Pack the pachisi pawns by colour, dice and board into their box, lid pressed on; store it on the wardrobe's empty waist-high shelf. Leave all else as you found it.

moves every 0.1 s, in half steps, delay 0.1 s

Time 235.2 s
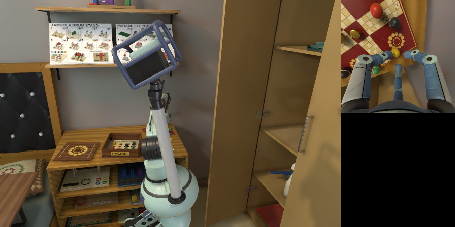C521 R492698712500597522550481584032t500476646i521512646m479512646e483629612

hold
hold
R499512497
R499524497
R498528499
R500528500t500504500i497498500m504498500
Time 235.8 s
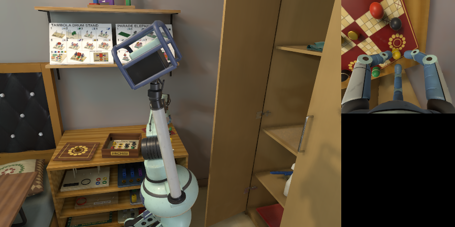C521 R492703712500597522550481584032t500476646i521512646m479512646e482629612

R500520500
R500510500i497498500m504498500
R500502500t500504500i496498500m504498500
Rm503498500
Rt500504498i494497497m507496497
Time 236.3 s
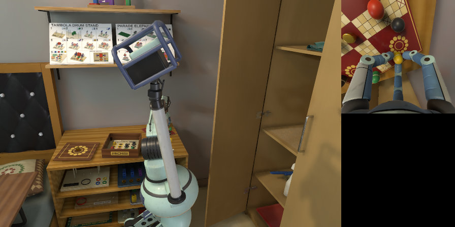C521 R492705712500597522550481584022t500481646i517510646m484510646e482630613

Rt500510496i487492493m514492493
R500496500t500511495i486492492m515492492
R500476500i486492493m514492492
R496452495
R478442478i487493494m513493493
